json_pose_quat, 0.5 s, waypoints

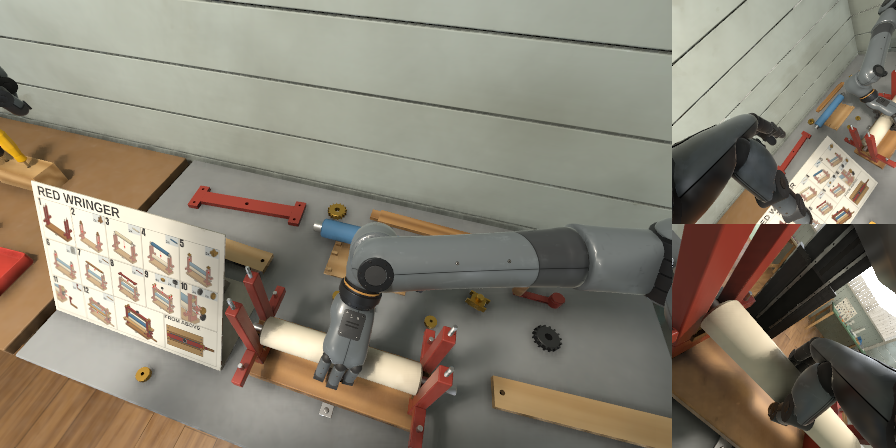R 304 -12 105, 5 19 -98, -97 25 -1, 34, tips 16 20 123, 26 70 124, 6 72 124, -15 74 121. L 371 349 524, 1 -1 -100, -82 57 -1, 96, tips 17 13 122, 29 -106 123, 6 -107 125, -18 -107 121. Base. Head 0 50. Camera 128 0 687, 64 0 -77, 0 -100 0
{"right": {"position": [0.304, -0.012, 0.105], "rotation": [0.080, -0.611, 0.785, 0.059], "gripper": 0.034, "thumb": [0.016, 0.020, 0.123], "index": [0.026, 0.070, 0.124], "middle": [0.006, 0.072, 0.124], "ring": [-0.015, 0.074, 0.121]}, "left": {"position": [0.371, 0.349, 0.524], "rotation": [0.001, -0.463, 0.886, -0.004], "gripper": 0.096, "thumb": [0.017, 0.013, 0.122], "index": [0.029, -0.106, 0.123], "middle": [0.006, -0.107, 0.125], "ring": [-0.018, -0.107, 0.121]}, "base": [0.000, 0.000, 0.000], "head": [-0.002, 0.881]}

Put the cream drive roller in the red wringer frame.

{"right": {"position": [0.303, -0.013, 0.094], "rotation": [0.082, -0.611, 0.785, 0.059], "gripper": 0.035, "thumb": [0.016, 0.019, 0.123], "index": [0.026, 0.071, 0.124], "middle": [0.006, 0.073, 0.124], "ring": [-0.015, 0.075, 0.121]}, "left": {"position": [0.370, 0.349, 0.524]}}
